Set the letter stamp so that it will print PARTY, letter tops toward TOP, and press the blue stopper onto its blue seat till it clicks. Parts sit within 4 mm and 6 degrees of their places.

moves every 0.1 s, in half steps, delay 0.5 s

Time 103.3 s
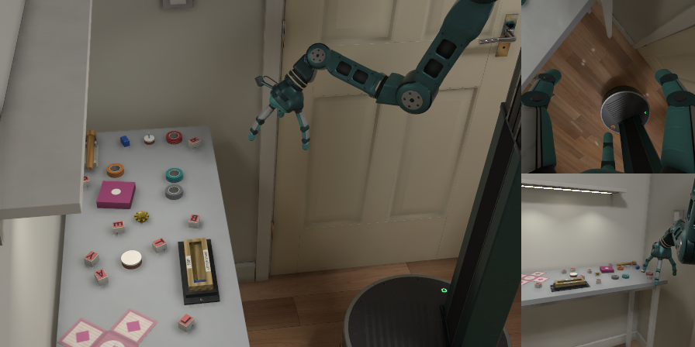C538 R523783655487599505589510544148t500416653i573542653m427542653e606734631

hold
R500496500t500506500i495497500m505497500
R500490500t500512500i490494500m510494500
R500468500502494500500t500511500i490494500m510494500
R502442500504486502500t500509500i491495500m509495500
R502422502509468509500t500506500i491495500m509495500
R504418504517448517500t500505500i491495500m509495500
R504432504524432522500t500505500i491495500m509495500
R506452505530426523500t500507500i491495500m509495500
R506472505536426519500t500508500i491495500m509495500
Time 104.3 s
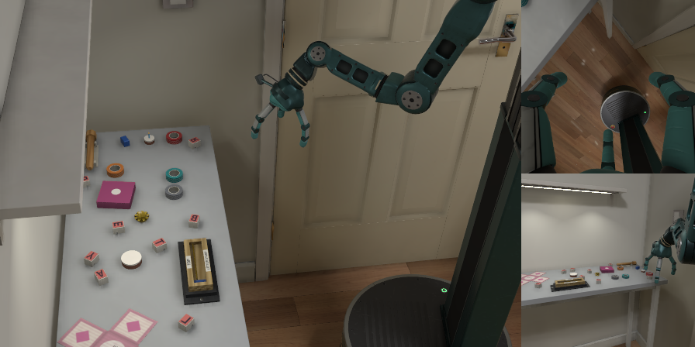C538 R523778655486599505588510547128t500427653i563536653m437536653e605734631

R505484506540430520500t500508500i490494500m510494500
R503490506543432518500t500508500i490494500m510494500
R505494506547432516500t500508500i490494500m510494500
R505498506551434512500t500508500i490494500m510494500
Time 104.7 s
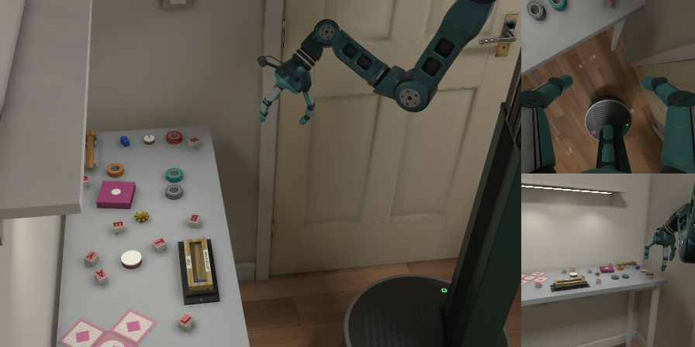C538 R524763655471595510562510577108t500434653i552530653m448530653e605734633

R505500506553438511500t500508500i489494500m511494500
R503500508557440509500t500511500i495497500m505497500
R503500508560442505500t500512500i495497500m505497500
R503502506562444501500t500513500
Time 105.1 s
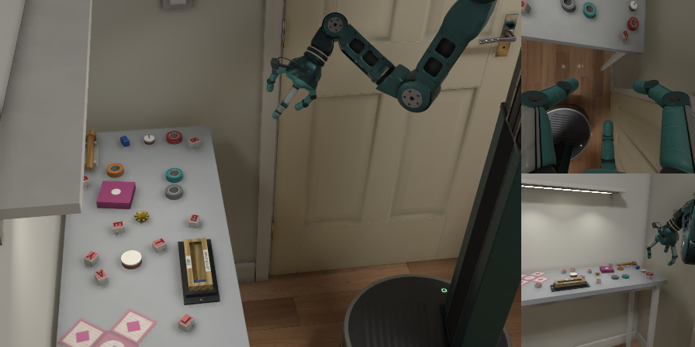C538 R524760657452586518517490598084t500444653i541524653m459524653e608734632

R505502506565444496500t500504499i493496498m507496498
R505502508563446489500t500512496i482490493m518490493
R503498508563448485500t500503499i497498499m503498499
R503500508562448479500t500510498i492496497m508496497
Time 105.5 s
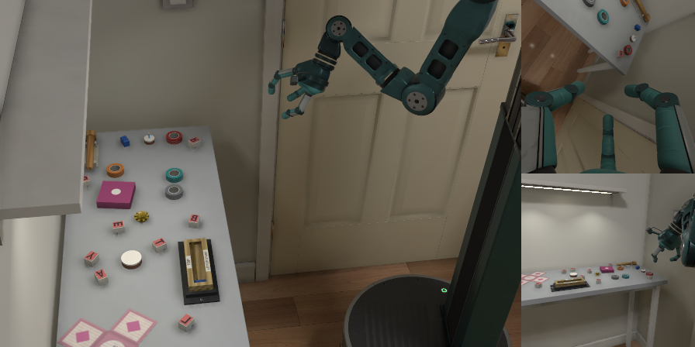C538 R525759659436573524477453585061t500456653i531518653m469518653e611735629

R503500508561448473500t500498502i509505503m491505503
R503498510557448467500
R503498510555448463500
R503500510550448460500
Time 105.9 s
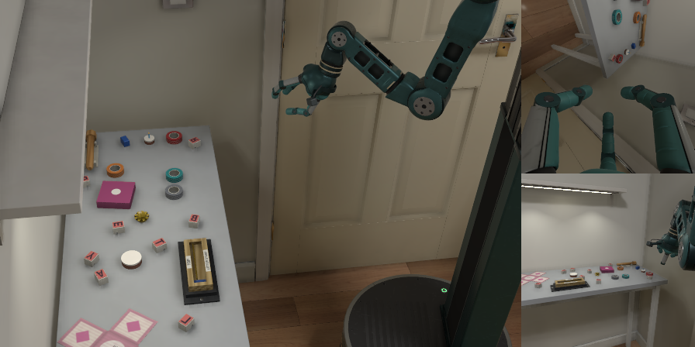C538 R526759661429564528449425542036t500468651i520512650m480512650e613736626

R501498510548446460500
R501498510546442460500
R503498510544440460500
R503500508541438461500
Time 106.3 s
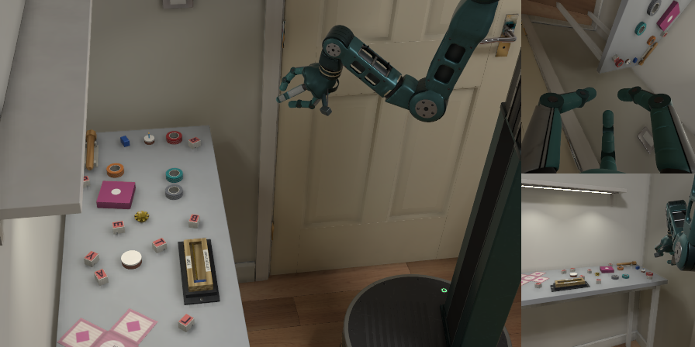C538 R527759662431566528429431487044t500469652i526515652m474515652e611736625

R503500508541436463500
R503500508541434467500
R505500508541434471500
R505500508540432473500
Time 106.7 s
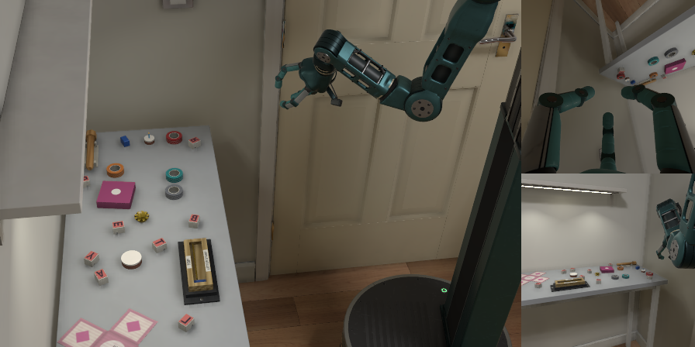C538 R527759664440576526429464440047t500468652i527516652m473516652e608735624

R503500506540432475500
R503500506542430480500
R504500504544430484500
R504500504541438486500
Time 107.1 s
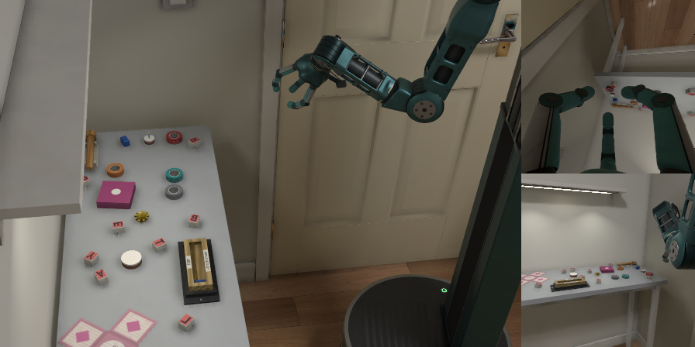C538 R528759666449583524465506406047t500468652i527516652m473516652e612736623

R502500504535448489500
R502500504525464494500
R502500502514478497500
R500500500506490499500
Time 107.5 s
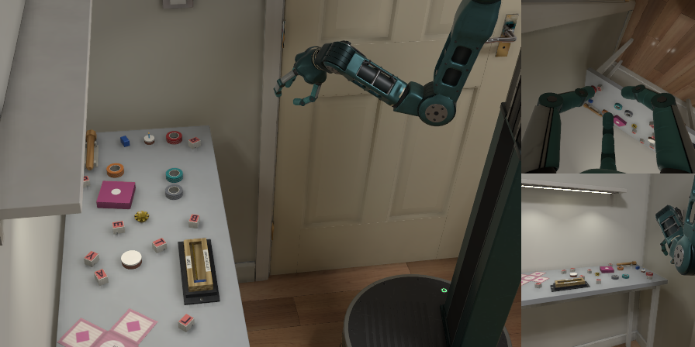C538 R529759668451584524516535408047t500468652i527516652m472516652e621737622

hold
hold
B501500500
B506500502
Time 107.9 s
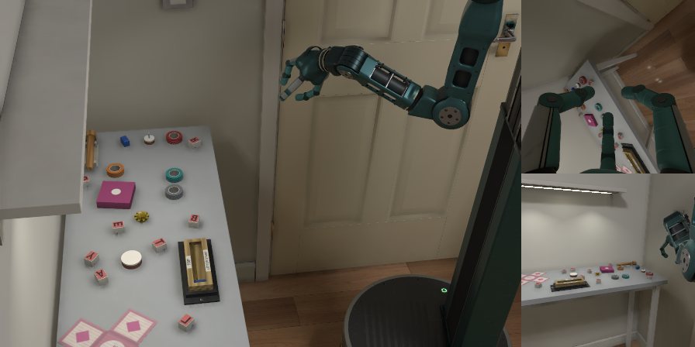C538 R529759669449582525542550424047t500468652i527516652m472516652e627738620

B515500505
B525500508
B535500512
B545501515
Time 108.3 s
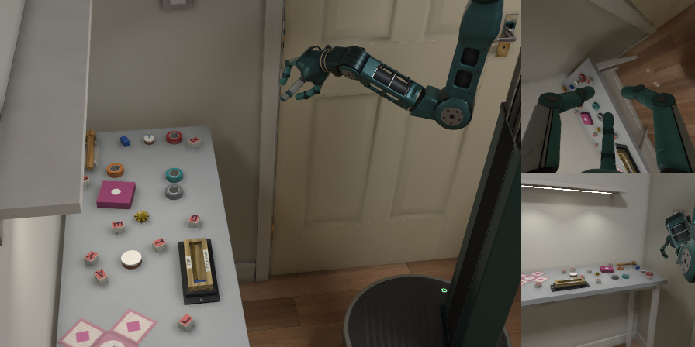C538 R529759668449582525543550425047t500468652i527516652m472516652e627738620

B553501518
B560501519
R498500500 B566501520
B569501522
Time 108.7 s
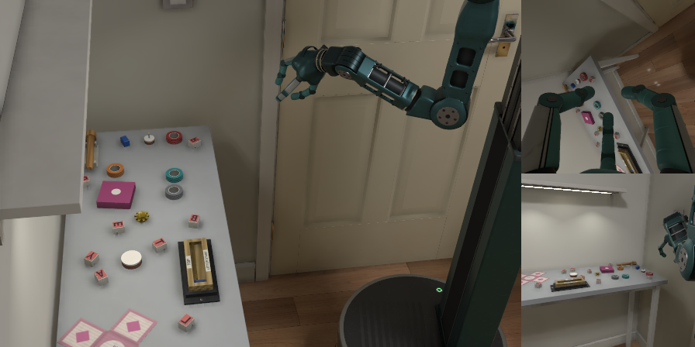C538 R523759667448582524544550426047t500468652i527516652m472516652e618738620

B571502523
B573502524
B573502523
B570501520
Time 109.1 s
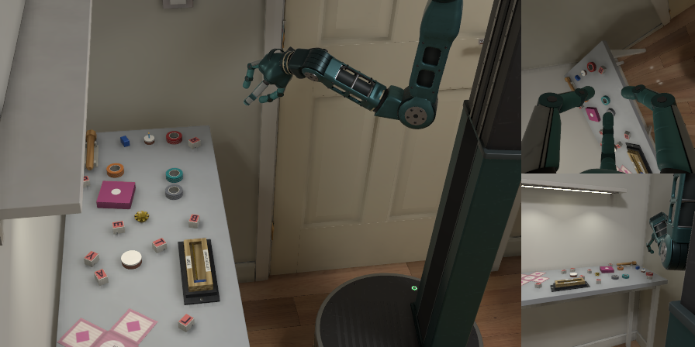C538 R493759660447582521549550428047t500468652i527516652m472516652e594738619

B566501520
B562501520
B555501519
B547501515
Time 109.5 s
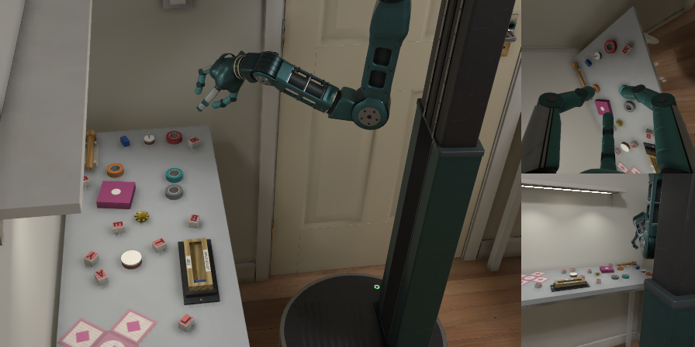C538 R465759652446582518553550431047t500468652i527516652m472516652e565738616

B538501512
B530501509
B519500505
B509500501
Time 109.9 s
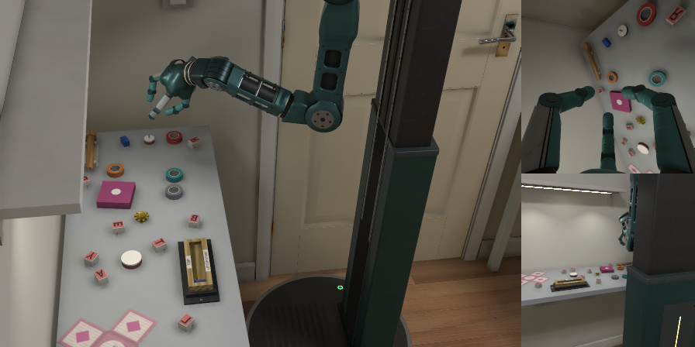C538 R433760641445582515557550435047t500468652i527516652m472516652e539738613

hold
hold
hold
hold
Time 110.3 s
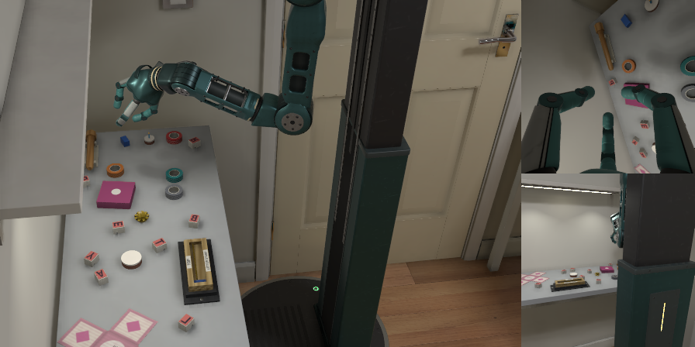C538 R420760635445582513559550437047t500468652i527516652m472516652e526738610

hold
hold
R500508500e500508500
R502522501e500524500
